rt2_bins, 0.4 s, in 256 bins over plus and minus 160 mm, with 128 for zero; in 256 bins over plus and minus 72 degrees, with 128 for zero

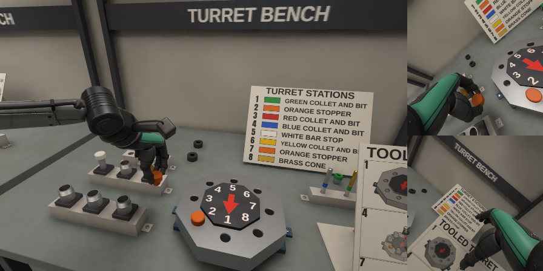R 458 -404 307, 42 0 -91, 91 -1 42, 96, tips 15 -12 123, 21 106 124, 4 106 125, -13 107 122, -28 104 102. L 580 106 141, -1 0 -100, -95 30 1, 24, tips 15 -27 124, 24 -65 126, 6 -65 125, -11 -43 56, -22 -42 51. Base. Head -1 15. Camera 184 -1 442, 90 -2 -44, -2 -100 1

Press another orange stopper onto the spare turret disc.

0 128 128 128 128 128 128 0 128 128 128 128 128 128 128 128 128 128 128 128 128 128 128 125 113 141 128 128 128 231 128 128 128 128 128 128 128 128 128 128 128 128 128 128 128 128 128 128 128 128
